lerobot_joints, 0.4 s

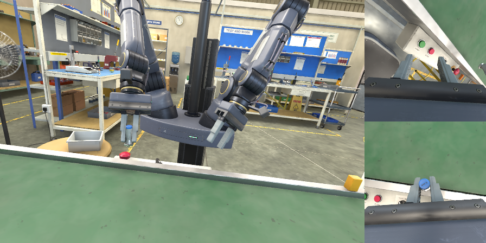R joints -23 31 -5 112 135 -14 30, 513 -49 881, 49 25 -83, 44 -90 0, 17. L joints 25 7 19 140 10 9 30, 359 172 857, 40 -34 -85, 65 -55 53, 50. Torso joints 435. Camera 908 201 1089, -92 -25 -31, -29 95 10
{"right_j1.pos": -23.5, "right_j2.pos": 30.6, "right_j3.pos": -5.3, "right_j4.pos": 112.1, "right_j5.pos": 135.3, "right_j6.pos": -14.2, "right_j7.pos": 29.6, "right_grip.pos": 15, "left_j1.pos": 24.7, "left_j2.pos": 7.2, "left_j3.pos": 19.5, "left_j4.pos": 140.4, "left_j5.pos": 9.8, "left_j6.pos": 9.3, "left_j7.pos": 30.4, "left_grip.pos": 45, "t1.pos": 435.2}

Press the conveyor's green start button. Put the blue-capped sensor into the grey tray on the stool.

{"right_j1.pos": -13.9, "right_j2.pos": 20.6, "right_j3.pos": -7.5, "right_j4.pos": 123.3, "right_j5.pos": 132.1, "right_j6.pos": -9.1, "right_j7.pos": 26.3, "right_grip.pos": 0, "left_j1.pos": 24.6, "left_j2.pos": 7.2, "left_j3.pos": 19.4, "left_j4.pos": 140.4, "left_j5.pos": 9.7, "left_j6.pos": 9.3, "left_j7.pos": 30.5, "left_grip.pos": 45, "t1.pos": 435.2}
